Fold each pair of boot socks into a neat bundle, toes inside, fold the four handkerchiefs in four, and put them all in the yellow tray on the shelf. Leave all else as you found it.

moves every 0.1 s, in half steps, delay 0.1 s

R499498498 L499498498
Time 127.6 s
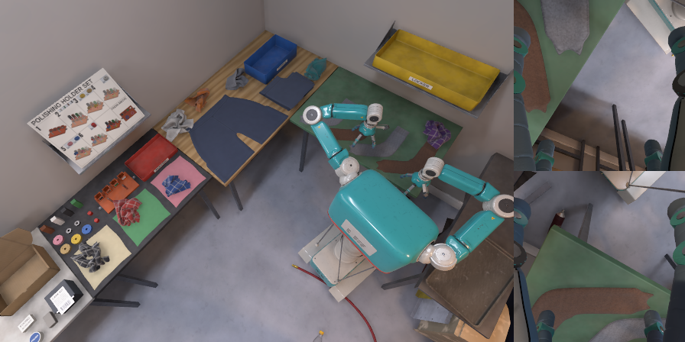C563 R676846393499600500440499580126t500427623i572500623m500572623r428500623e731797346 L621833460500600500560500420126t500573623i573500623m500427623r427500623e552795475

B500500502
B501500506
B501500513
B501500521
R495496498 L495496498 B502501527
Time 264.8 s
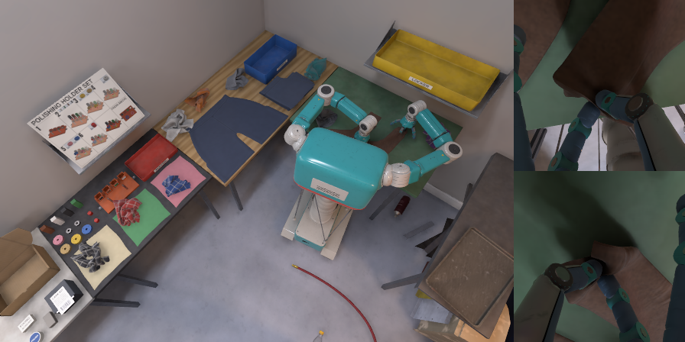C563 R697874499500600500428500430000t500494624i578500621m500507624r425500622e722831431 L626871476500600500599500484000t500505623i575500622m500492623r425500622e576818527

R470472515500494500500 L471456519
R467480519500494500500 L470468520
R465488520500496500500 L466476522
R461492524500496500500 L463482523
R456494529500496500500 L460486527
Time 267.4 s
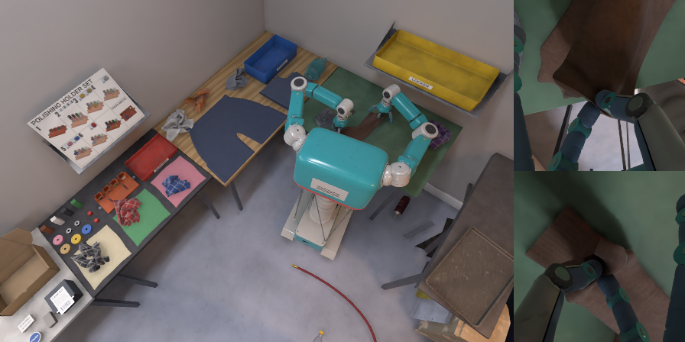C563 R667870524500600500434499425000t500494624i578500621m500507624r425500622e700829461 L597865498500600500597500477000t500505623i575500622m500492623r425500622e540816542

R490516516 L489530514500526500500
R490518516 L491530513502524499500
R492520515 L491530513502522499500
R494522514 L491532513501520502500
R493526513 L493532513501516502500
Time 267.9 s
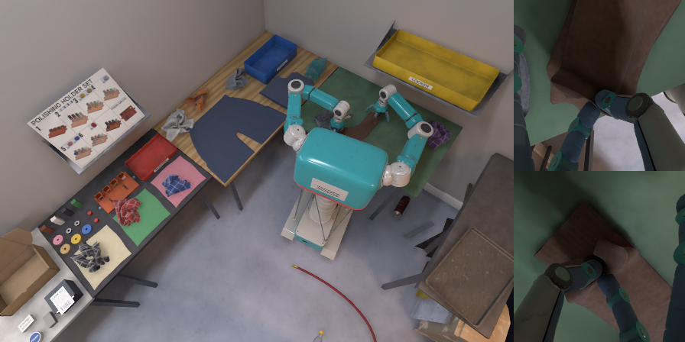C563 R665875529500600500435500424000t500494624i578500621m500507624r425500622e695831464 L595873502500600500590500456000t500505623i575500622m500492623r425500622e536822543

R494526510 L496530511500514500500
R495522507 L496526506500510500500
R497516504 L497520504500506500500
R498512501 L498514501
R498506501 L500508500500502500500
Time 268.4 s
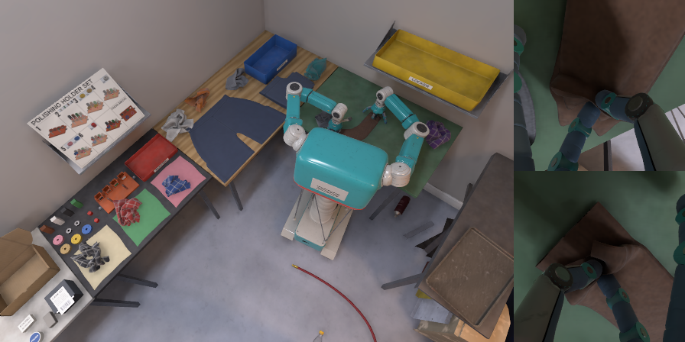C563 R664882532500600500435500424000t500494624i578500621m500507624r425500622e692834465 L594881505500600500584500446000t500505623i575500622m500492623r425500622e533827543

hold
R499498498 L499498498
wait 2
R502496499i500500499m500466470 L497496499t500475481m500535470
R503494501t500517487i505500497m500475480r494500498 L494494501t500484487i505500498m500525480r495500497
R502494504t500500496i513500492m500496494r486500492 L492494502t500503496i512500494m500504494r488500494
